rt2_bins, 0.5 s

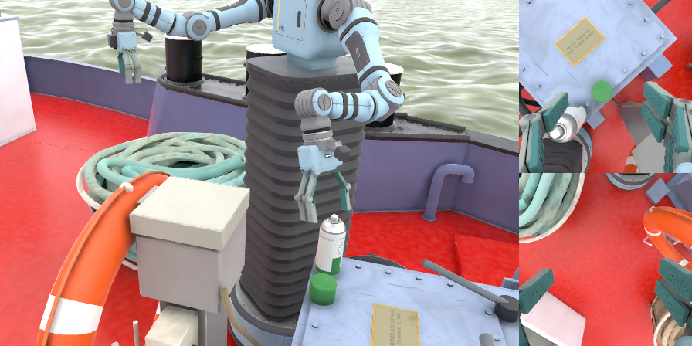R 552 -212 361, 0 0 -100, 0 100 0, 120. L 342 567 234, -1 36 -93, 100 5 1, 92. Camera 911 1217 715, -47 -78 -43, -87 50 5

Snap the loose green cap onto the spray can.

0 128 128 128 128 128 128 0 123 131 124 127 128 136 59
